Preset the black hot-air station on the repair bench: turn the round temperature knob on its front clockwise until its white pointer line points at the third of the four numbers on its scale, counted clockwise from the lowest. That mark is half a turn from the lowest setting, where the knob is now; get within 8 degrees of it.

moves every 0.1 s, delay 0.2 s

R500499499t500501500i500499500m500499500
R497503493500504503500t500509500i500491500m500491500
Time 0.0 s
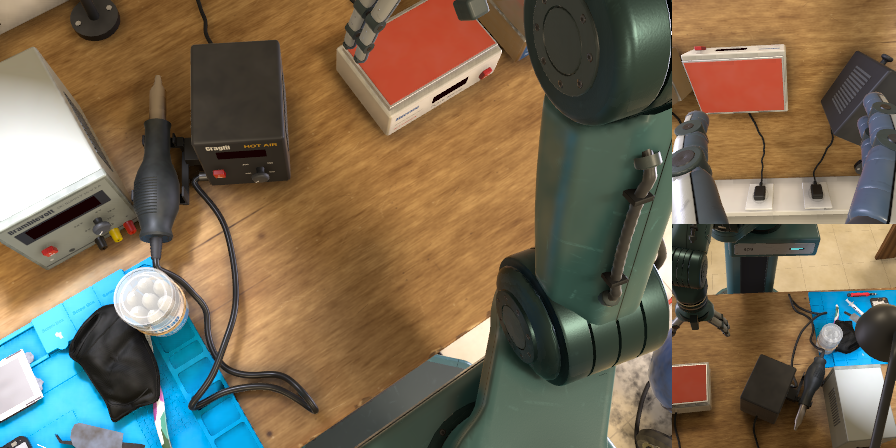C571 R516635354500600500417500444106t500437622i510562623m490562623e535564301

R491509484501510507500t500512500i500488500m500488500
R488512479502515509500t500511499i500489499m500489499
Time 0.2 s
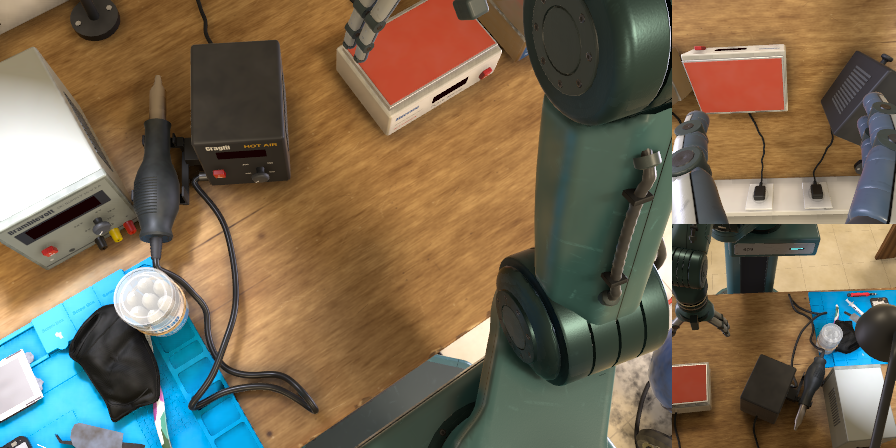C571 R515635353499600500417499444106t500437622i510561623m490561623e535564301

R488513479501516510500t500508499i500490499m500490499
R488513480500516509500t500507500i500489500m500489500
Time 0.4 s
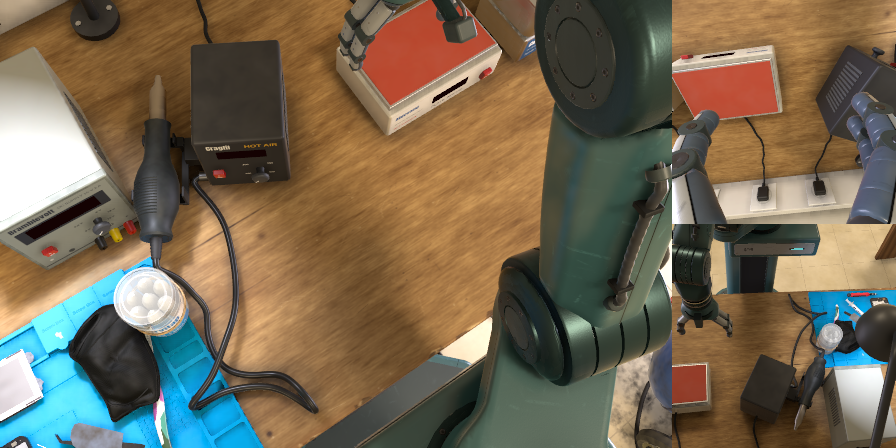C571 R513638350493600501412495452091t500446623i510552624m490552624e536563299

R488513481500516509500t500506500i500488500m500488500
R487513481500517509500t500506500i500488500m500488500
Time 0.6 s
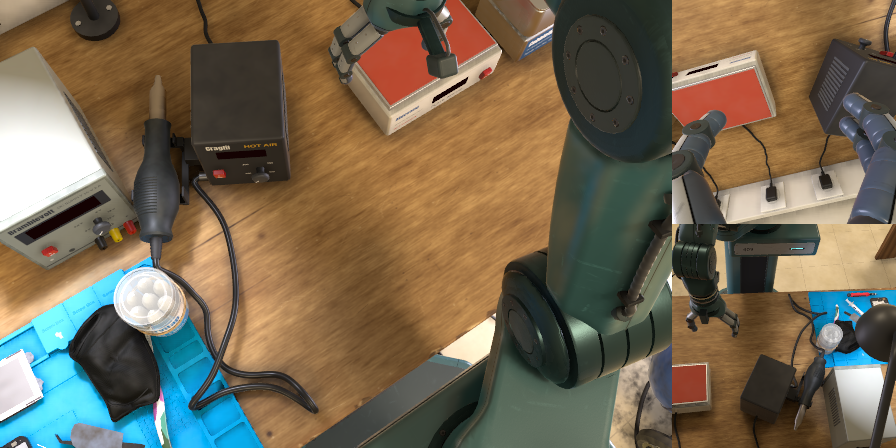C571 R510641345486599503408488464081t500451622i510547623m490547623e538562295

R488512481500517508500t500507500i500488500m500488500
R488512482500517507500t500507500i500488500m500488500
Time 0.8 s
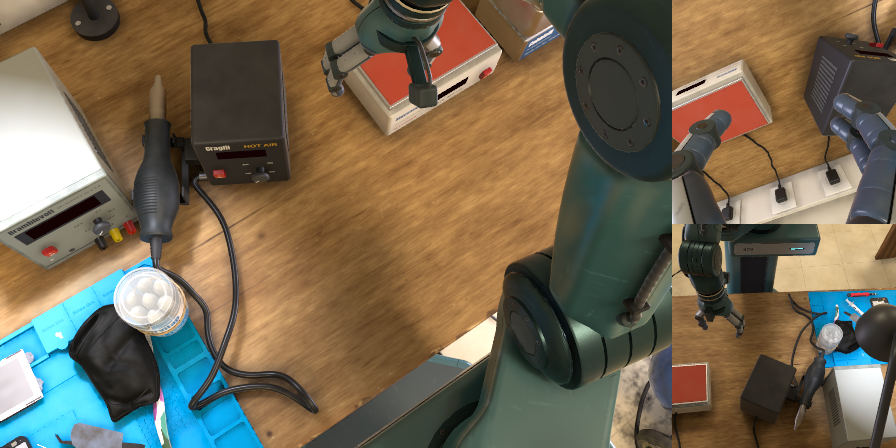C571 R507644341480598505405482476070t500454622i510540623m490540623e538561293

R488513482500517507500t500508500i500488500m500488500
R487514483500517507500t500509500i500495500m500495500
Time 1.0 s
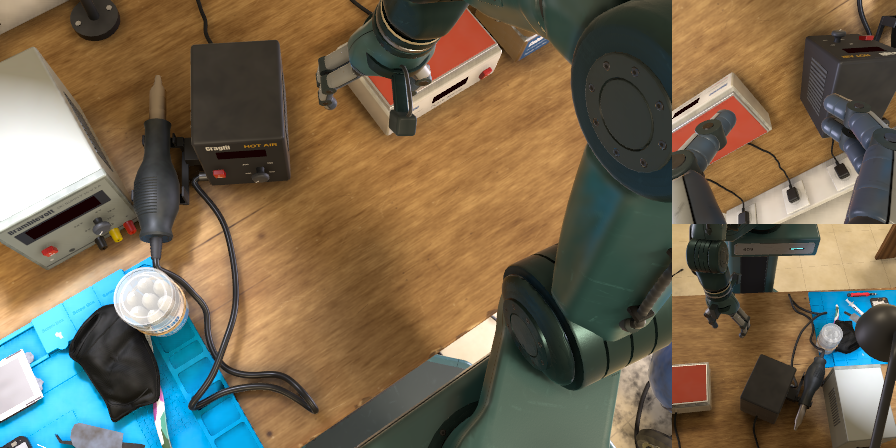C571 R504647337476597508403477488060t500458622i510533623m490533623e539560290

R487514483500517507500t500509500i500495500m500495500
R487515483500517506500t500511500i500496500m500496500
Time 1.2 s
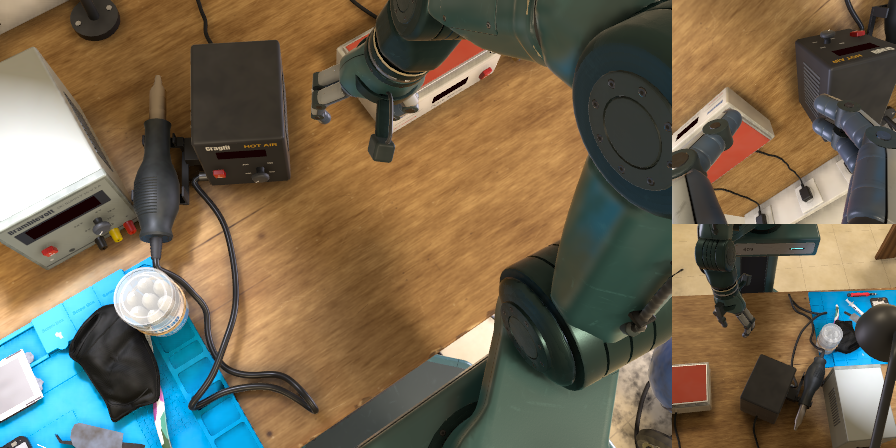C571 R501650334472595511404472501049t500463622i510526623m490526623e539560288

R486515483500517505500t500501500i500498500m500498500e496501500
R485516483501517505500t500509498i500491498m500491498
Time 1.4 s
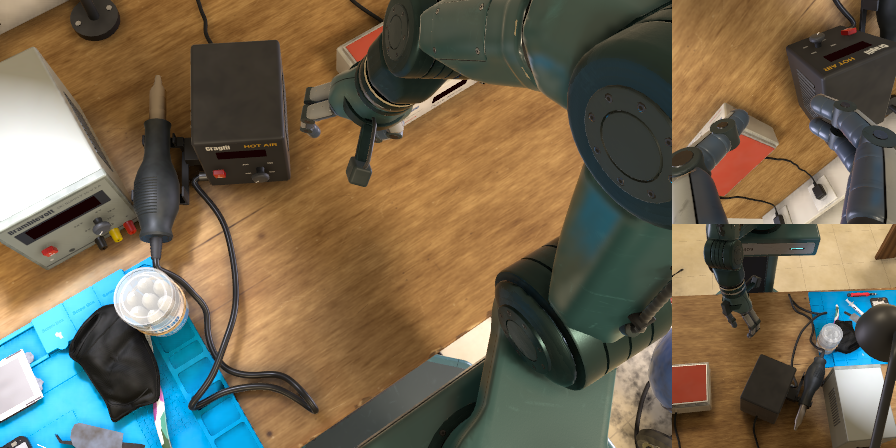C571 R498653330469594515407467514042t500468622i510525623m490525623e538560287

R486516483502518505500t500504500i500499500m500499500
R486517485504518504500t500505500
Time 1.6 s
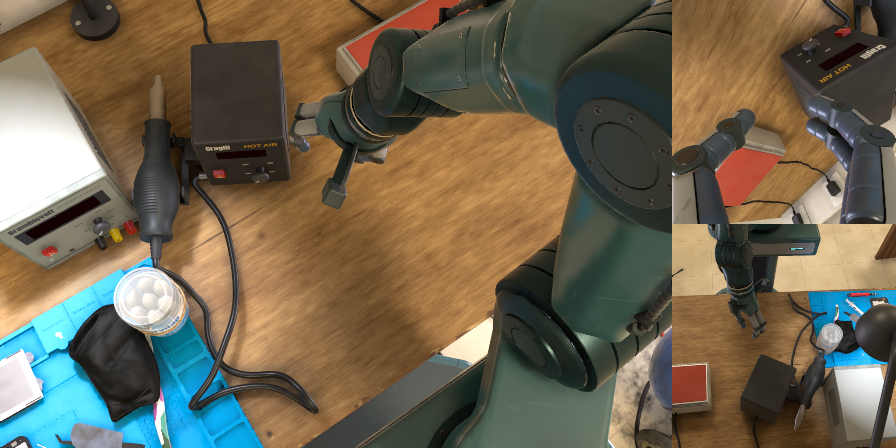C571 R495657327468593520410464526037t500471622i510523623m490523623e537560287

R486517486505517503500t500504500i500498500m500498500
R486517487507516503500t500502500i500501500m500501500
